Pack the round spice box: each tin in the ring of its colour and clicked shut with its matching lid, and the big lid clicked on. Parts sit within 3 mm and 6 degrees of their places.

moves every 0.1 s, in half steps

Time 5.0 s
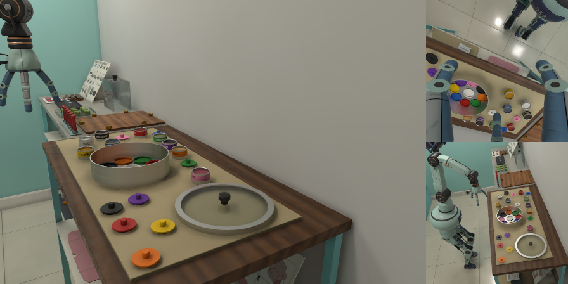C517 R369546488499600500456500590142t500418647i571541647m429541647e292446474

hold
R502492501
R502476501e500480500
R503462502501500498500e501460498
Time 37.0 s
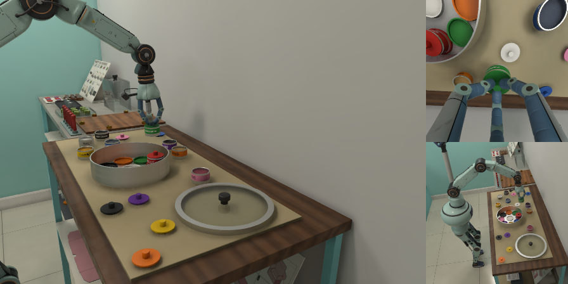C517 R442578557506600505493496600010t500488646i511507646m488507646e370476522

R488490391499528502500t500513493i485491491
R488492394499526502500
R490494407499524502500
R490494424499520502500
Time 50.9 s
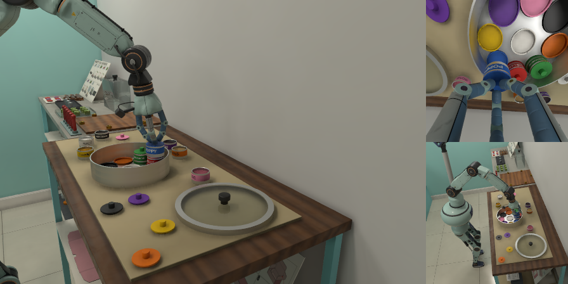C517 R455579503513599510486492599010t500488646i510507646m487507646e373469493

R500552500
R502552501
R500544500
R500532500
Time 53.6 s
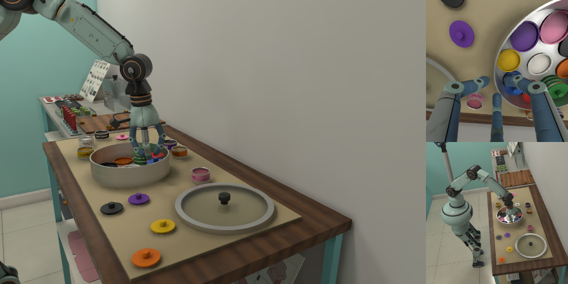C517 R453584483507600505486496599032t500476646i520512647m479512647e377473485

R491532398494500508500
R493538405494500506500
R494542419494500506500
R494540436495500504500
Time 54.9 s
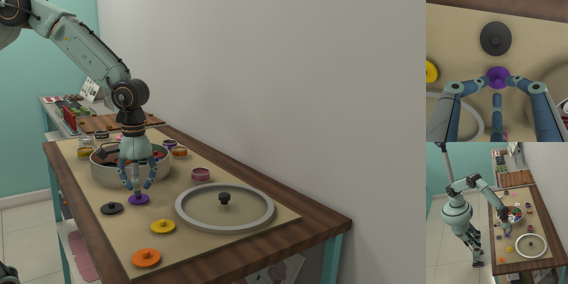C517 R450598457500600500486500599030t500477646i520512647m480512647e383483473

R501528503t500504501i496497500m504497500
R500520500t500504501i495497500m504498500
R500510500t500504500m504498500
Rt500506500i495497500m505498500
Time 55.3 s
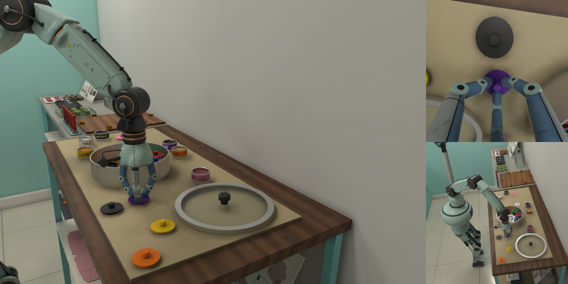C517 R450603457500600500486500599018t500482647i514508647m485508647e384485473

Rt500506500i495497500m505498500
Rt500505500i495497500m505497500
R500502500t500503498i496498498m504498498
Rt500508495i490494493m510494493
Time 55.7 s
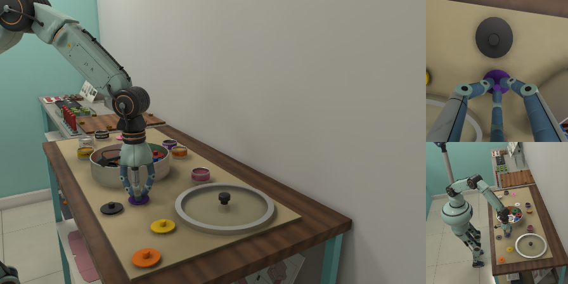C517 R450602457500600500486500599012t500486648i512507648m488507648e384485473

Rt500512493i484491490m515491490
Rt500513493i483491490m516491490
Ri484491490
hold
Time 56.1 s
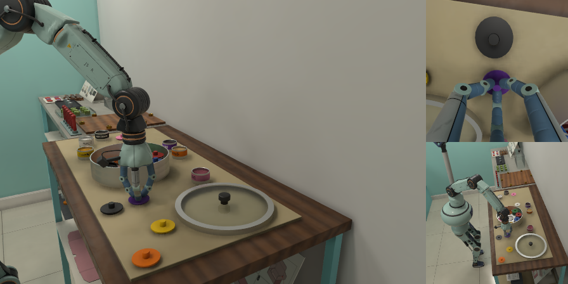C517 R450603457500600500486500599010t500487646i511506646m489507646e384485473

hold
R501480503
R501460510
R501442527
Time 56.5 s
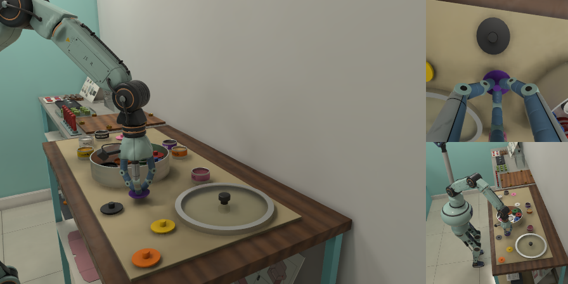C517 R450597458500600500486500599010t500487646i511506646m489507646e383483474

R501434546499500502500
R505428565
R505436580
R508460594
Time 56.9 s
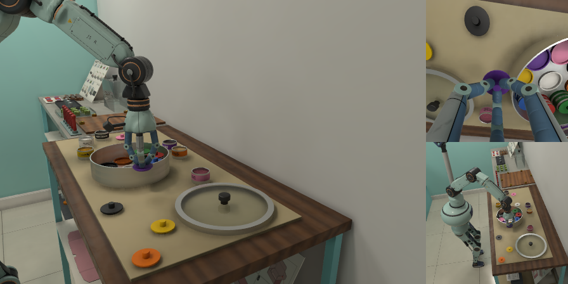C517 R451583473500600499486501599010t500487646i511506646m489507646e378475481

R507484605
R508500608
R508504611
R507506610
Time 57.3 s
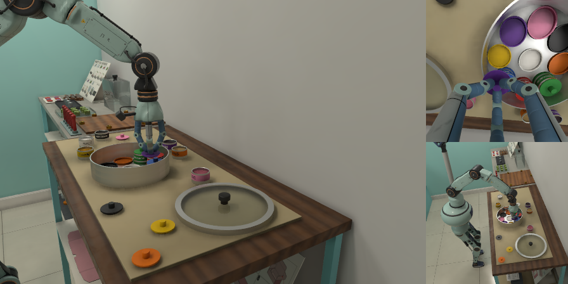C517 R453583497500600499486501599010t500487646i511506646m489507646e378475492

R507504610
R507504613
R508504611503500499500
R508504608
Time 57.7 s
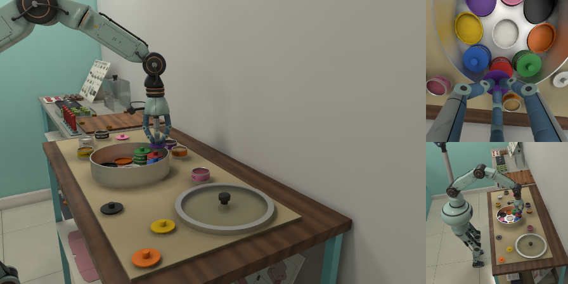C517 R455584521500600499486501599010t500487646i511506646m489507646e379480504

R508504608
R508506608
R507510610
R506514607
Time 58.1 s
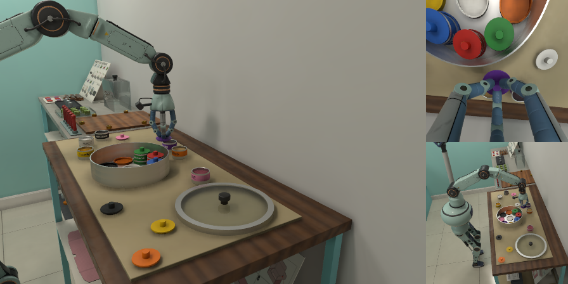C517 R457585545500600499486501599010t500487646i511506646m489507646e381488515

R505520604
R507520591
R505518575
R502512554
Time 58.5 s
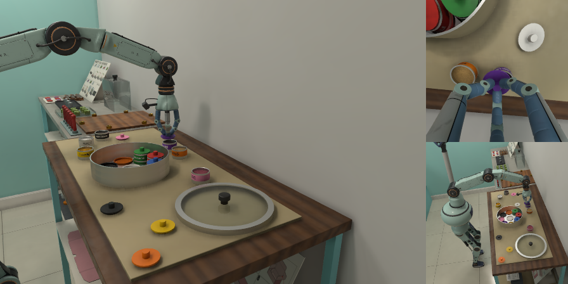C517 R458589563500600499486501599010t500487646i511506646m489507646e383501526

R503506535
R502502518
hold
Rm515490490
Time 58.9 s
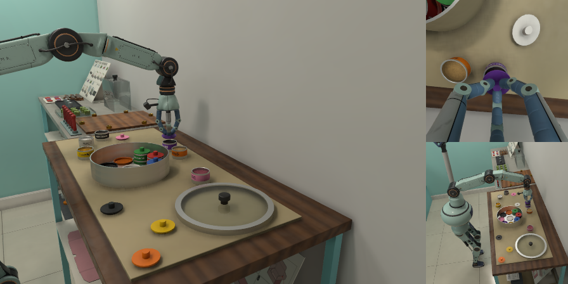C517 R458590566500600500486500599010t500487646i511506646m489507646e383506528

hold
hold
R501510498
R502520497
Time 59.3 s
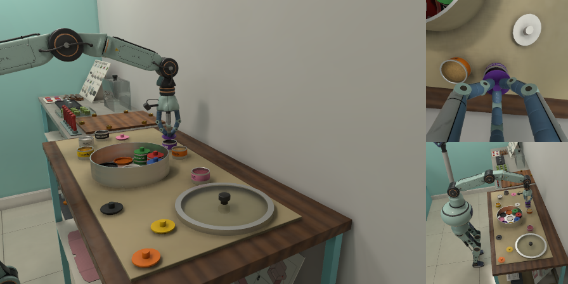C517 R458591566500600500486500599010t500487646i511506646m488507646e383506528

R502524497
R501522498
R500522500
R500522500
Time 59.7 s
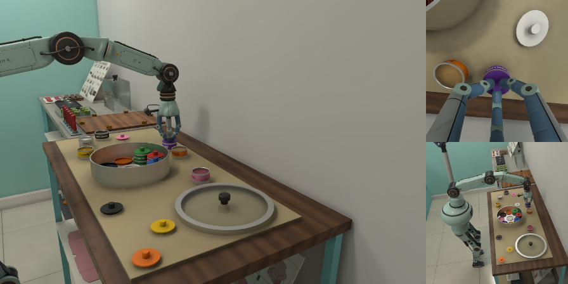C517 R459595566500600500486500599010t500487646i511506646m488507646e384509528

R500520500
R500528500
hold
R500526500
hold
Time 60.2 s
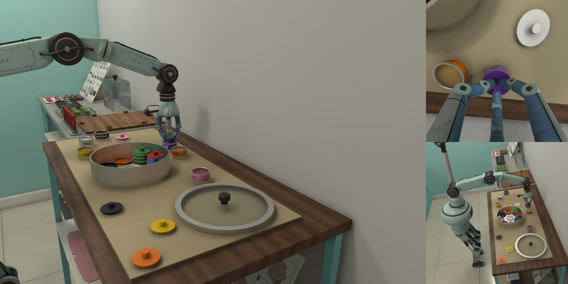C517 R459596566501600500486500599010t500487645i511507645m488507646e384509528

hold
R500506500499494502500
R499484497499488502500
R498450489500484500500
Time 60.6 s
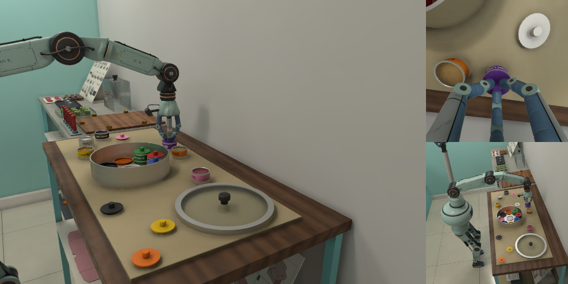C517 R459594565500600499480501598010t500487646i511507646m488507646e384509528

R492420476501480498500
R479424448500478500500
R470440422499478502500
R466456406499480502500
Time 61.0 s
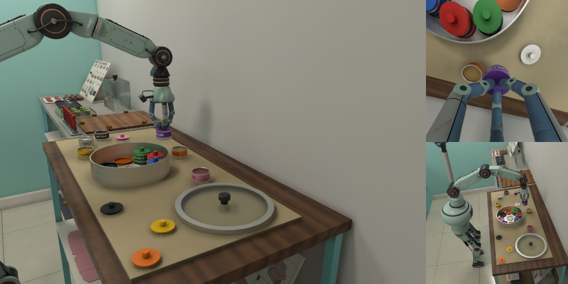C517 R454579553500600500465500594010t500487646i511507646m488506646e379489521

R463470399500480500500
R461484395500478500500
R461494395499478502500m516492491
R461498395499480502500
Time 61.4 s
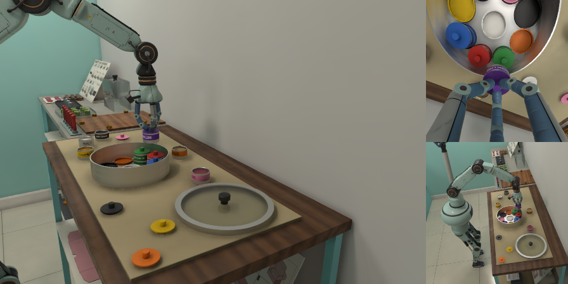C517 R445576530500600501450500587010t500487646i511507646m488507646e372472510

R463498396497480501500
R461498395497480501500
R461500395499480502500
R461500393499478502500
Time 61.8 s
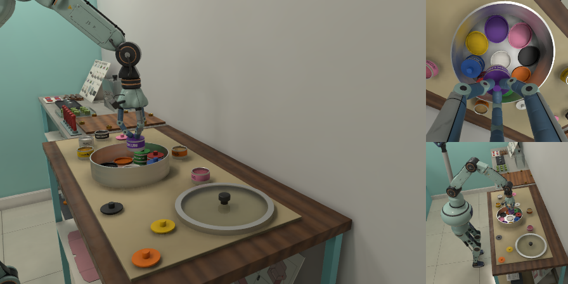C517 R437576508500600501438500578010t500487646i511507646m489507646e367463499

R463500396497478501500
R466500410497482501500
R472498426499486502500
R482500447499490502500
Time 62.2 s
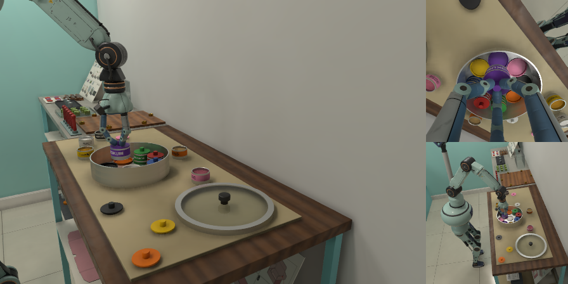C517 R430575489500600501428500569010t500487646i511507646m489507646e362458491

R489500466
R494500484498498499500
hold
hold
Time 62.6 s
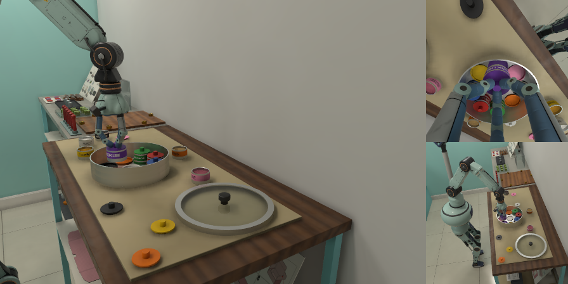C517 R429576486500600500427500568010t500487646i511507646m489507646e361457489

R502500501499500502500
Rm515490491
hold
hold
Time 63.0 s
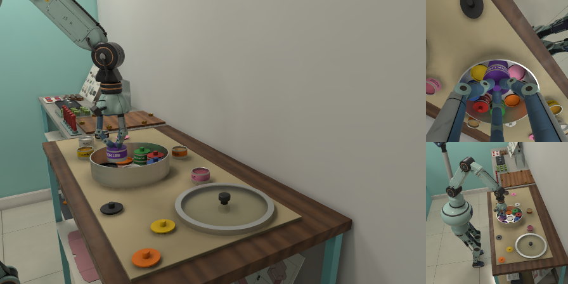C517 R429576486500600500427500568010t500487646i511507646m488507646e362458489

hold
R496516502
R495532504
R498546503
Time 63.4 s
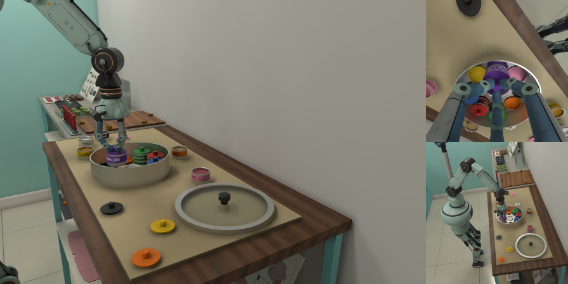C517 R428580487500600500427500568010t500487646i511507646m488507646e363459489

R499552502
R498552499
R500544500
R500532500
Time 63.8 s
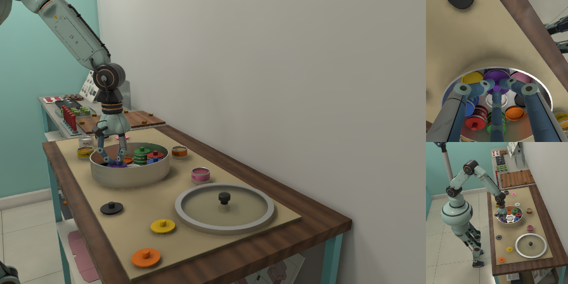C517 R428591487499600500427500568010t500487646i511507646m488507646e369464489

R500522500
R500518500
R500514500
R500508500
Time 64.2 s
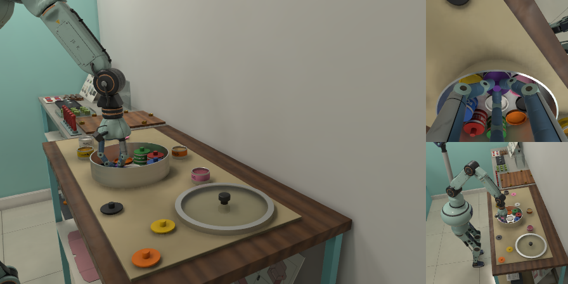C517 R428593487500600500427500568010t500487646i511507646m488507646e370466489

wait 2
R500504500t500506497i492495496m508495496
R500500500t500499500i499500500m501500500
Rt500498500i502501500m498501500
R500498500t500496500i503502500m497502500
Ri503502500m497502500
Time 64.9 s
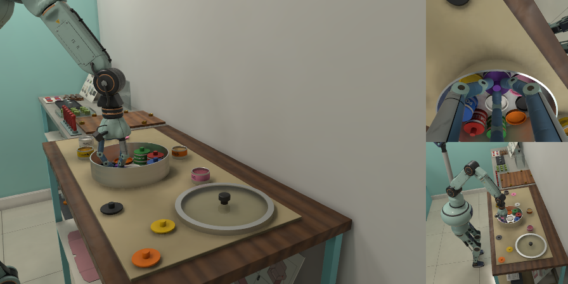C517 R428593487500600500427500568016t500483646i514508646m486508646e370466489

hold
Rt500498500i502501500m498501500
Ri502501500
R500498500t500494500i505503500m495503500
R500482500500502500500
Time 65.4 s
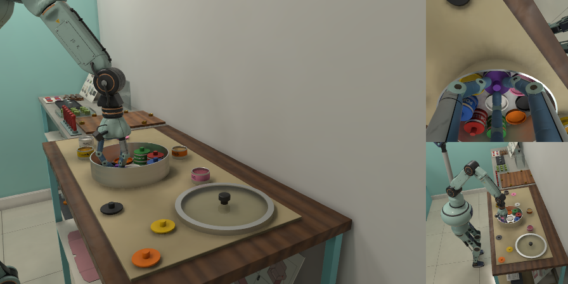C517 R428593487500600500427500568026t500478646i518511646m482510646e370465489

R501462496500504500500
R502448482500506500500
R504448464500508500500
R510474437500508500500i501500500
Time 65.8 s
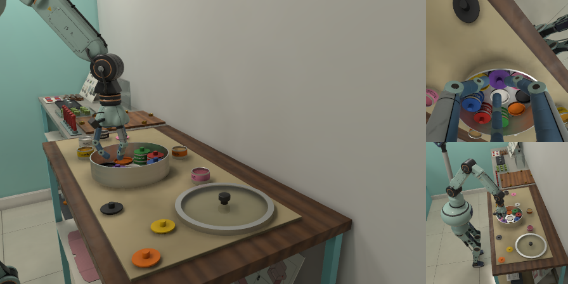C517 R429582481500600500431500572031t500476646i520512646m479512646e365461487

R514508413500506500500
R518526404500506500500
R519528402500508500500
R516528403500508500500
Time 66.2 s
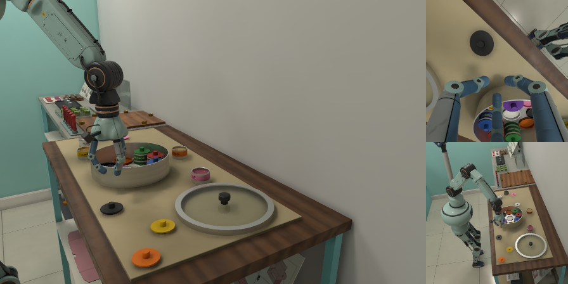C517 R433587461500600501435499576032t500476646i521512646m479512646e370465478

R514530406498508499500
R514532421498506499500
R511534440498504499500
R506532461498504499500
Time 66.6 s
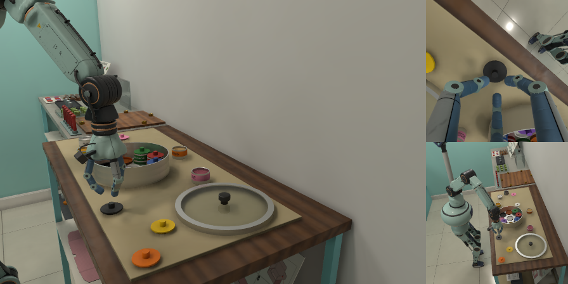C517 R435595445500600500438500578032t500476646i521512646m479512646e374472468

R503524481
R502514494
hold
R500500500
hold
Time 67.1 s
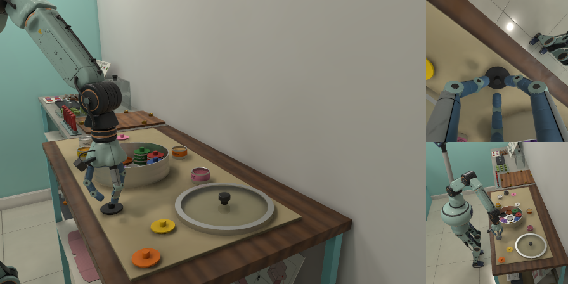C517 R435597444500600500438500579032t500476646i521512646m479512646e376475466

hold
R499514502t500504500i496498500m504498500
R499528502
R500528500
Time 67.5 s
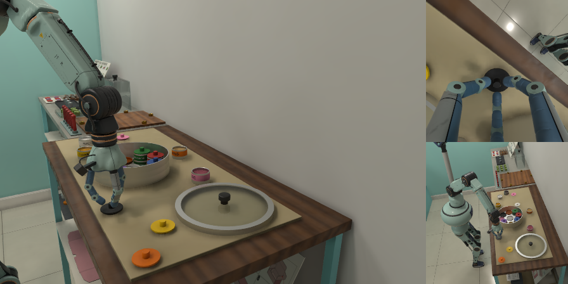C517 R435601444500600500438500579025t500479646i518510646m482510646e377476466

R500518500t500504500i496498500m504498500
R500508500m504498500
Rt500504500i496498500m504498500
Rt500504500i496498500m504498500
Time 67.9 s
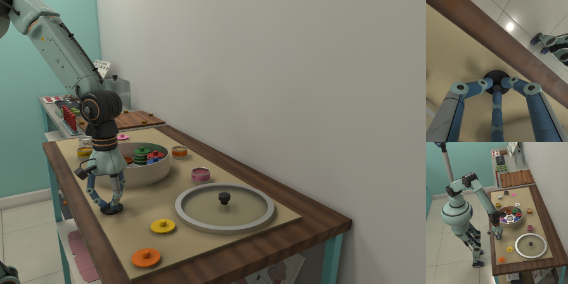C517 R435602444500600500438500579016t500484646i514508646m486508646e378478466

Ri496498500m504498500
Rt500504500i496498500m504497500
Rt500501499i497498498m503498498
Rt500506497i491495495m509494495
R500502500t500511494i485491490m515491490
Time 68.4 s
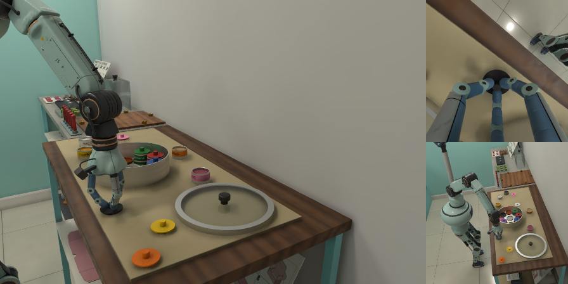C517 R435602444500600500438500579012t500485646i512507646m488507646e378478466

Rt500512494m515491490
hold
Rm514492491
hold
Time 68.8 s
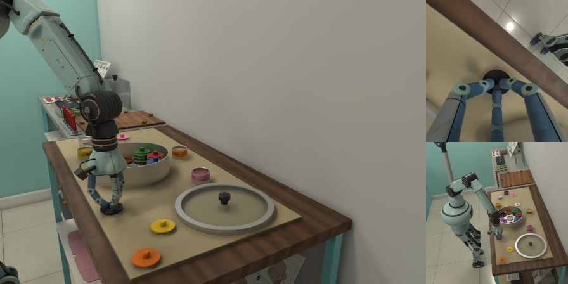C517 R435603444500600500438500579010t500486646i511506646m489506646e378478466

R500496500
R499480504
R497462508
R491446525
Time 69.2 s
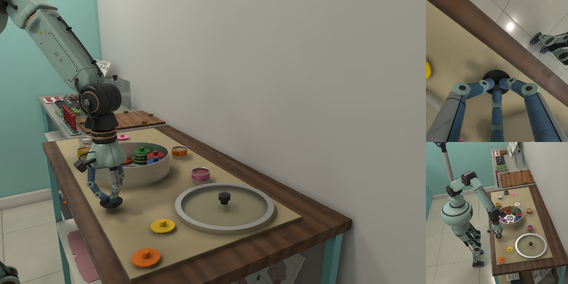C517 R435597445500600500438500579010t500486646i511506646m489506646e376475467

R483440544
R478444567
R470454581
R467466593
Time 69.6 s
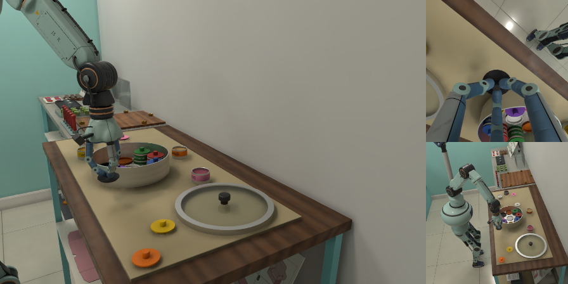C517 R429586460501600499438501579010t500486646i511506646m489506646e368464475

R465476597
R466488599
R466496599
R466500599
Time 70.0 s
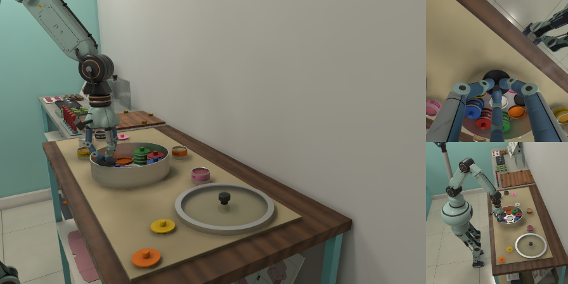C517 R422583482501600499438501579010t500486646i511506646m489506646e362458486

R464500601
R464502601
R464502601
R463502600
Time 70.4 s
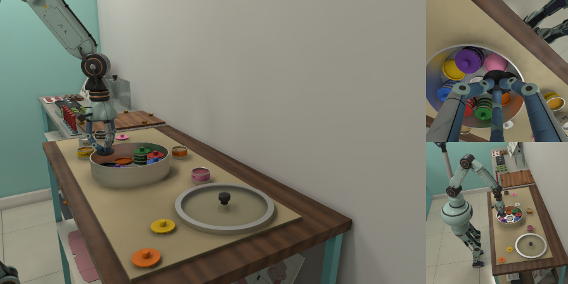C517 R414584503501600499438501579010t500486646i511506646m489506646e358455496

R463502600503500502500
R466502599
R466502599
R463502600
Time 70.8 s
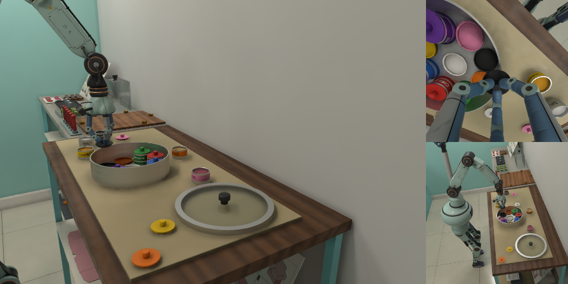C517 R407584525500600499438501579010t500486646i511506646m489506646e354455505

R463502600
R464506598
R466508599
R466508599
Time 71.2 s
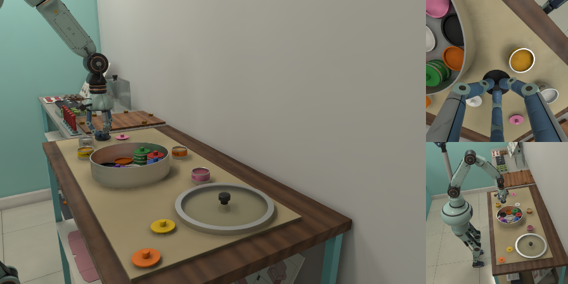C517 R399585547500600499438501579010t500486646i511506646m489506646e351456516

R464508598t500512494m513491492
R464508598
R464508601
R466508599
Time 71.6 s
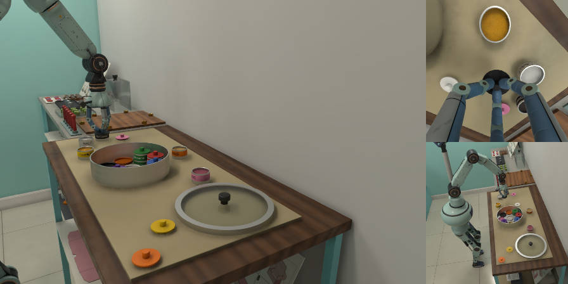C517 R391587568500600499438501579010t500486646i511506646m489506646e349460527

R464508598
R464508598
R465508597
R468506584
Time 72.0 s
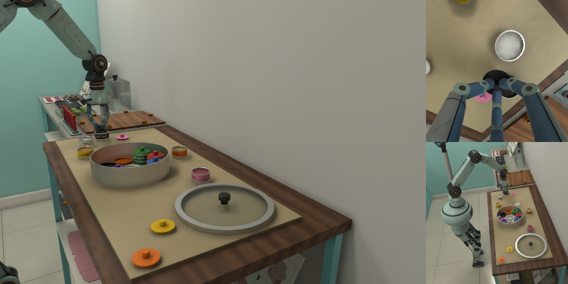C517 R384589589500600499438501579010t500486646i511506646m489506646e346466538

R475504570
R482504548
R489504531
R495502516
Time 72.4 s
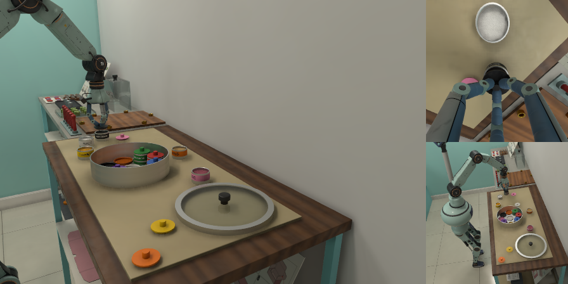C517 R380590599500600499438501579010t500486646i511506646m489506646e344470544

hold
hold
hold
hold
R502510497
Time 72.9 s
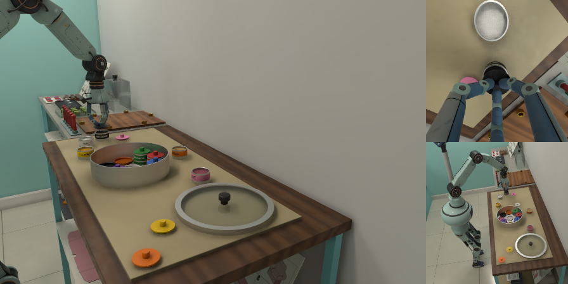C517 R380590599500600500438500579010t500486646i511506646m489506646e344470544

R504520493
R503522495
R501520498
R500522500
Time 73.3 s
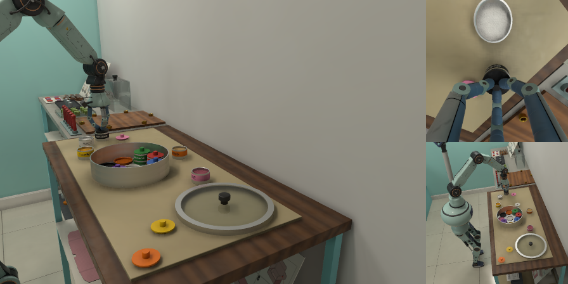C517 R381594598500600500438500579010t500486646i511506646m489506646e346472545

R500520500
R500520500
R500526500
R500528500t500511495m514492491
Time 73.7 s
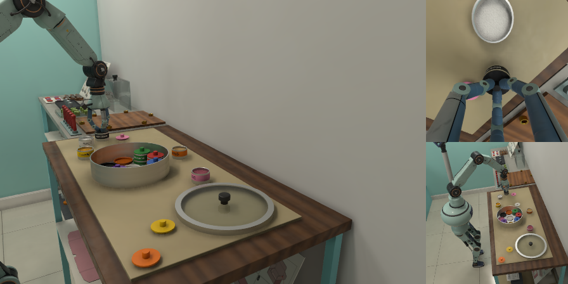C517 R381596598500600500438500579010t500487645i511507645m489507645e346473546

hold
hold
R500506500499496502500
R499484497500490500500
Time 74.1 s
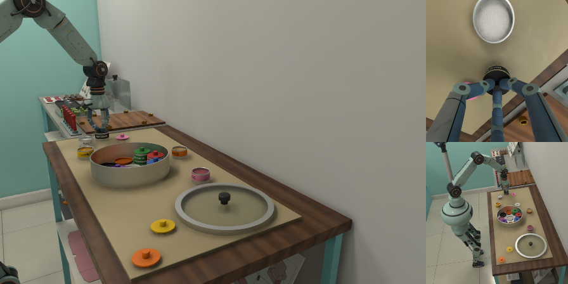C517 R381595598500600499437501577010t500487645i511507645m489507645e346473546

R504454491500484500500
R507428478502482501500
R518432452500482500500
R530446426500480500500
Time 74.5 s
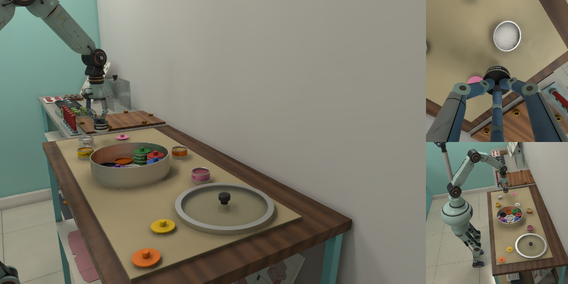C517 R384582591500600500427500568010t500487646i511507645m489507645e344465539

R535468411500480500500
R537486404499482502500
R535494403497482501500
R537494404498482499500
